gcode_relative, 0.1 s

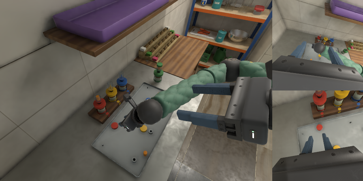R 839 -32 146, 59 0 -81, 0 -100 0, 32. L 605 8 487, 88 -3 -47, -3 -100 1, 75. Base. Camera 599 232 725, 37 -57 -73, -84 -54 -1

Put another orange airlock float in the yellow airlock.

T1 G91 G1 X-22.1 Y4.7 Z-9.9 A-0.2 B0.0 C0.0 S32.0
